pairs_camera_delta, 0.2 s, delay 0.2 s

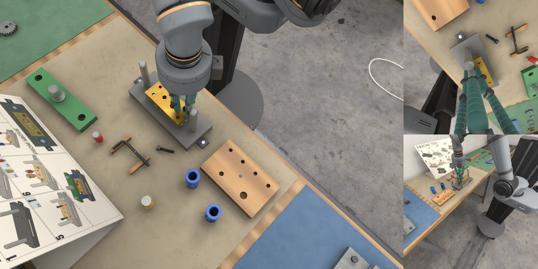R -40 -64 690, -4 38 92, -52 78 -35, 19. Base. Camera 1564, 5 -39 -92

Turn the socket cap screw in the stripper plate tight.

position x=+0 y=+0 z=+0 rotation rx=+1.0 ry=-12.1 rz=-29.3 grip=-19
